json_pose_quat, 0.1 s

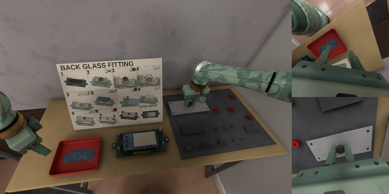R 525 -281 38, 0 1 -100, -3 100 1, 25. L 346 317 128, -1 0 -100, 71 71 -1, 56. Base. Head -7 49. Camera 153 -9 547, 66 -8 -75, -12 -99 0
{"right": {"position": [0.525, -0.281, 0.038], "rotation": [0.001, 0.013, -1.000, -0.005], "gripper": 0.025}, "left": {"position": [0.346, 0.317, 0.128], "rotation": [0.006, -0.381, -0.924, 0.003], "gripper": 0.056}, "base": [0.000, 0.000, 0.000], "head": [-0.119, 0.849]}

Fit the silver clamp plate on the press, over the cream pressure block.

{"right": {"position": [0.524, -0.281, 0.045], "rotation": [0.000, 0.012, -1.000, -0.005], "gripper": 0.000}}
